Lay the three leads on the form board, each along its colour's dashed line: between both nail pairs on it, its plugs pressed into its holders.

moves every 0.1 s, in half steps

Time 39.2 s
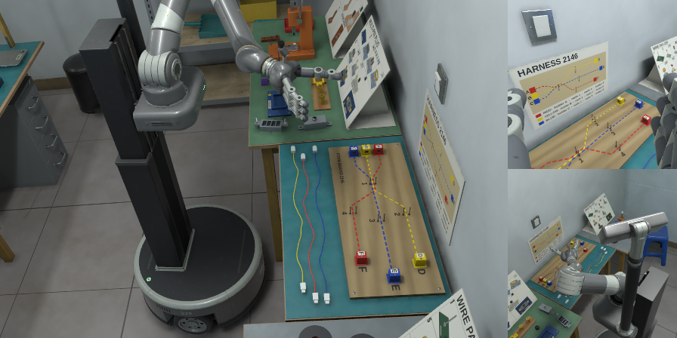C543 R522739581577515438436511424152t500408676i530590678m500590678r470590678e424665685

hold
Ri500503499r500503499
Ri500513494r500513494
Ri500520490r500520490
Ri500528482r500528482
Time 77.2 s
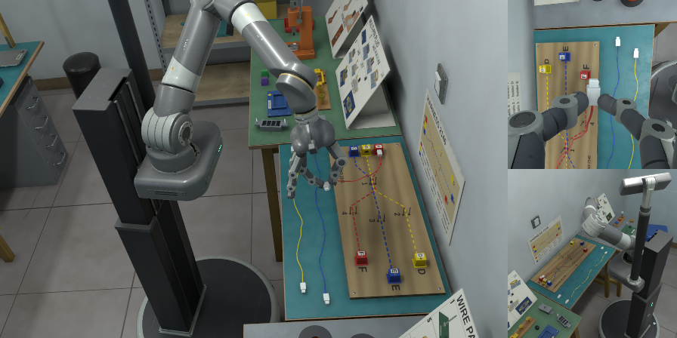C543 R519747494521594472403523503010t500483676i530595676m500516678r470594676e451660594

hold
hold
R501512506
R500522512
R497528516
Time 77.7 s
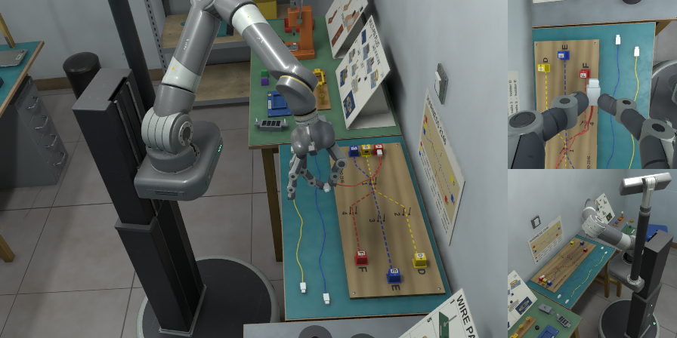C543 R519750496521594472403523503010t500483676i530595676m500516678r470594676e451661594

R494530519
R493530517
R494530513500502500500
R498536502500508500500
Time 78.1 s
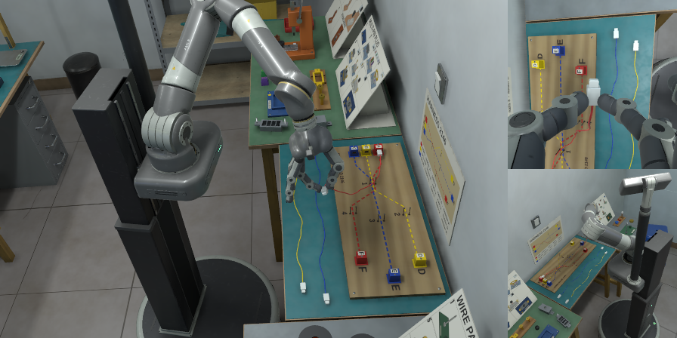C543 R517757499521594472403523505010t500483676i530595676m500516678r470594676e450663597

R504540491500514502500
R505536485500516502500
R507526485500514502500
R502514490
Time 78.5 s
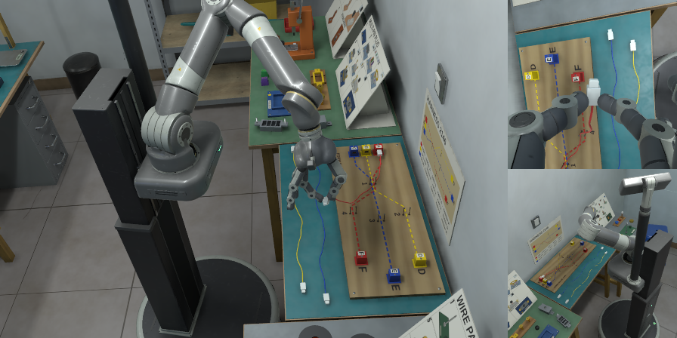C543 R518764496516594469403522515010t500483676i530595676m500516678r470594676e457668597

hold
hold
hold
hold
hold
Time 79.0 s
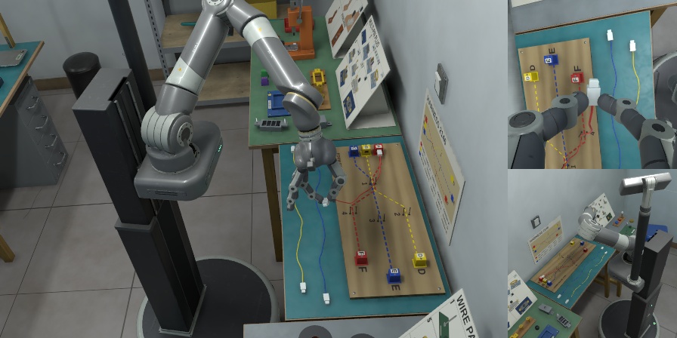C543 R518765496516594469403522515010t500483676i530595676m500516678r470594676e457668596

R504510503500502500500
R507522507
R509530508502502500500
R509532506502504500500
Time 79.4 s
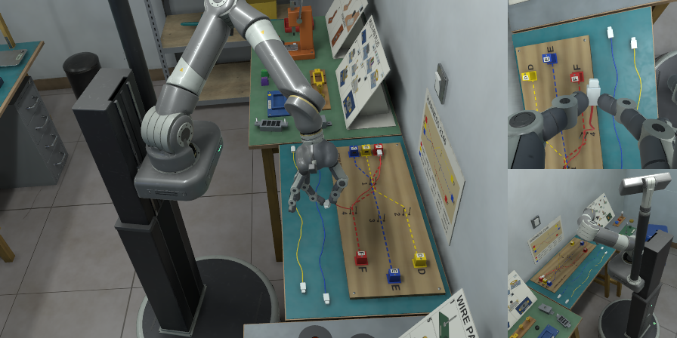C543 R519769497516594470404521516010t500483676i530595676m500516678r470594676e459669597

R518532499506508499500
R534532494508514499500
R547532486513520498500
R558536482516524499500
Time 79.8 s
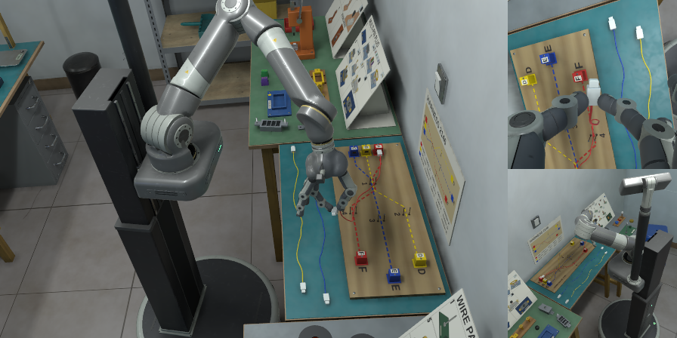C543 R526776496513596474406520527010t500483676i530595676m500516678r470594676e468672592

R561538478516526499500
R563538479516526499500
R562538481519526497500
R560540480519526497500
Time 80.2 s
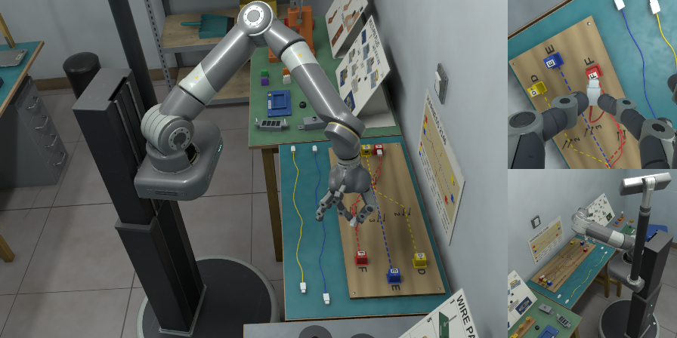C543 R540785492509598484414516548010t500483676i530595676m500516678r470594676e483678578

R558546480516522499500
R552552483516514501500
R525554494512496502500
R497552504508478503500e520526481
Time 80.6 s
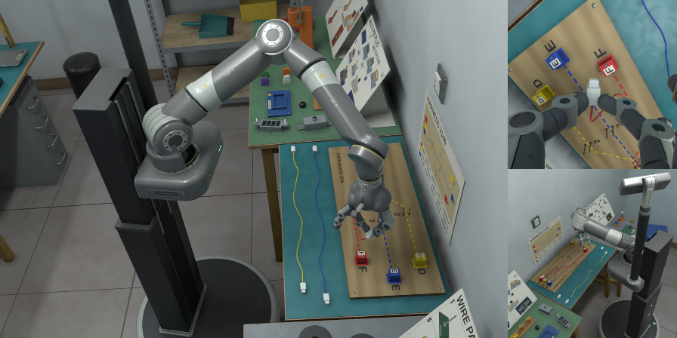C543 R550796489506600495419508557010t500483676i530595676m500516678r470594676e493685566

R484548509504468503500
R482548509503466505500
R482548507503468507500
R485548505503470505500
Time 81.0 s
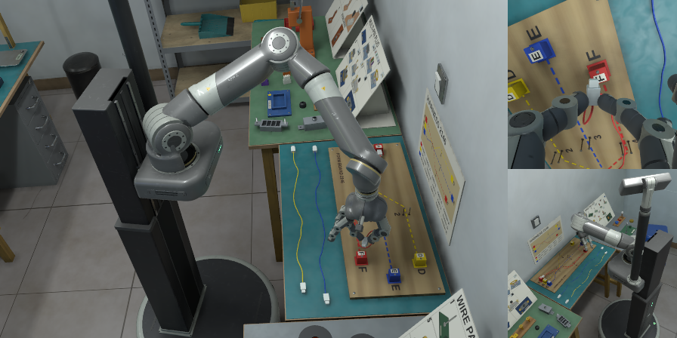C543 R546807491502600498407503536010t500483676i530595676m500516678r470594676e496690564

R488540508503474505500
R491530504502478502500
R493522503500482502500
R496514501500484500500
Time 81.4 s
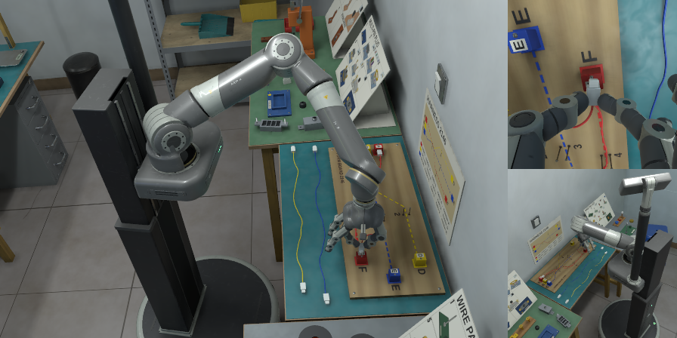C543 R544814492500600500402500519010t500483676i530595676m500516678r470594676e498693563

R498512502500486500500
R498512502500486500500
R498512502500486500500
R498512502500486500500
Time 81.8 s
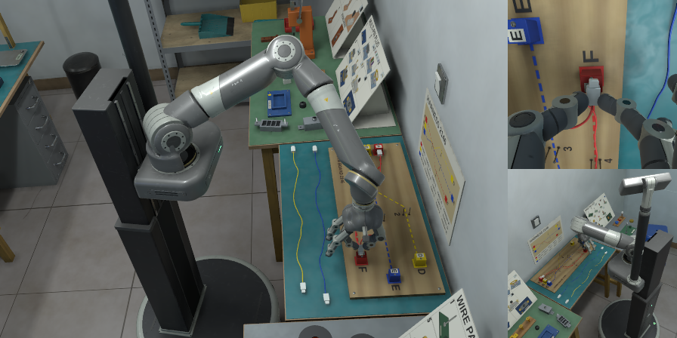C543 R544817493500600500400500508010t500483676i530595676m500516678r470594676e499695563

R498510500500486500500
R498508500500488500500
hold
hold
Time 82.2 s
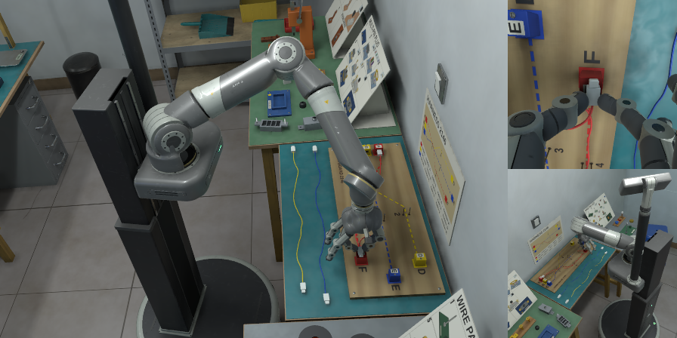C543 R543819493500600500400500500010t500483676i530595676m500516678r470594676e499696562

R500500500
hold
Rt500512495i500499500m500480491
R498502498t500508497m500485494
R498506498t500506498m500488496
R498508500t500505498m500490496
R500508500t500504499i500503499m500492497r500502499
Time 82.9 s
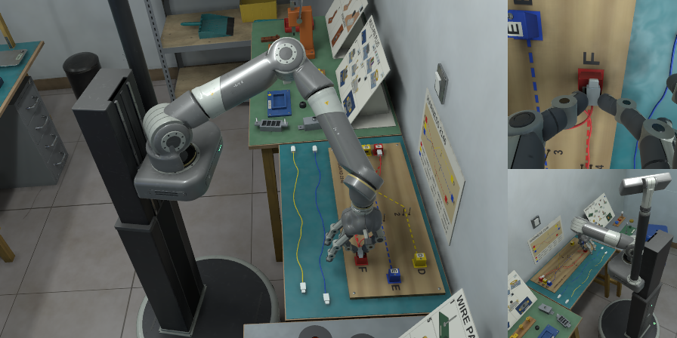C543 R543820492500600500400500500011t500483676i530594676m500516678r470594676e499696562

R500510500t500504499i500506497m500494498r500506498
R500510500t500504499i500509496m500495499r500509496
Rt500503499i500510495m500496499r500511495
Ri500510494r500510494
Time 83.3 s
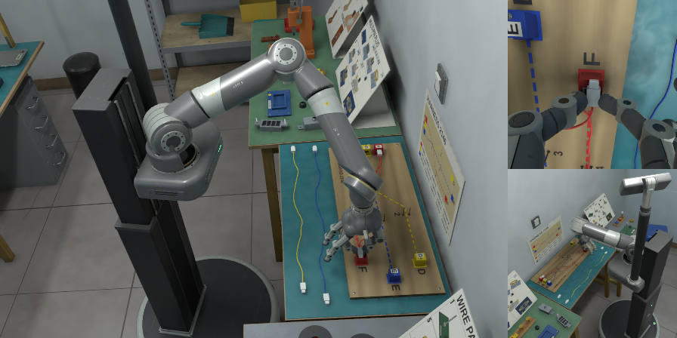C543 R543820492500600500400500500012t500482676i530602673m500517678r470602673e500696562

Ri500509494r500509495
Rt500502500i500508495r500507495
Rt500505498i500507496m500491497r500507496
Rt500516494i500503498m500474489r500503498
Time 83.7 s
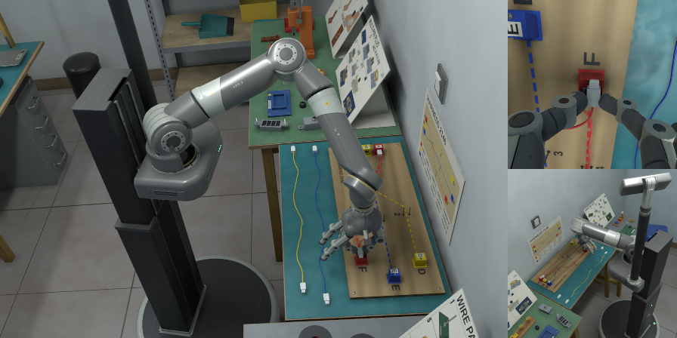C543 R543820492500600500400500500012t500482676i530613666m500517678r470612667e499696562

Rt500528486i500497502m500458475r500497502
Rt500536479i500494504m500448463
R498504502i500492505r500492505
R499490506i500492505r500492505
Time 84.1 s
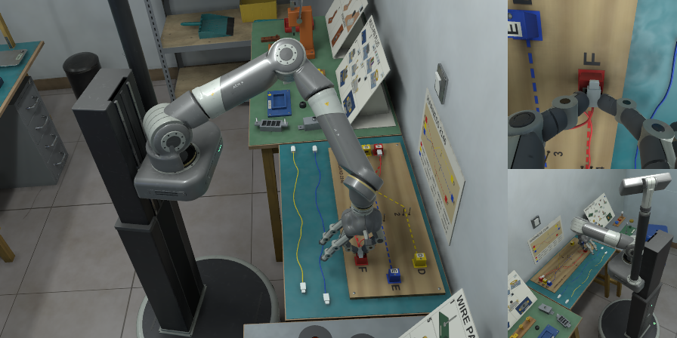C543 R543820492500600500400500500009t500484675i530609669m500516677r470609669e499697562

R499478514i500492505r500492505
R502482535t500534480i500492504m500448464r500492504e486490530
R503498551
R503518541i500496502r500495502
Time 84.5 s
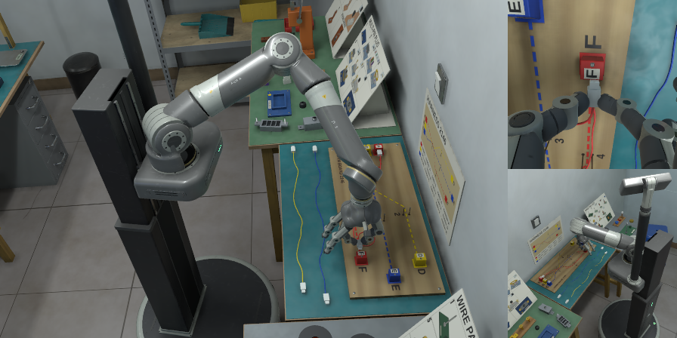C543 R544818499500600500400500500008t500484675i530599674m500516677r470599674e497695568

R503530519i500496502r500495502
R502536502
R500532498
R498518500
